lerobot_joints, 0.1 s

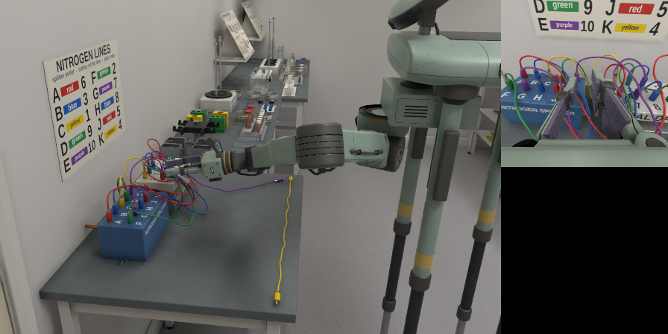R joints -67 109 106 136 -4 -69 66, 797 35 931, 98 8 -17, 9 -100 3, 22. Torso joints 596. Base. Camera 417 1201 1443, 12 -91 -38, -99 -14 1
{"j1.pos": -66.5, "j2.pos": 108.7, "j3.pos": 106.2, "j4.pos": 136.4, "j5.pos": -3.6, "j6.pos": -69.2, "j7.pos": 65.9, "grip.pos": 19, "t1.pos": 596.2, "forward.pos": 0.0, "left.pos": 0.0, "turn_left.pos": 0.0}

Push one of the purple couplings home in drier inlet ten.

{"j1.pos": -59.0, "j2.pos": 106.6, "j3.pos": 94.9, "j4.pos": 140.4, "j5.pos": -27.0, "j6.pos": -85.7, "j7.pos": 72.4, "grip.pos": 19, "t1.pos": 596.8, "forward.pos": 0.0, "left.pos": 0.1, "turn_left.pos": 0.0}
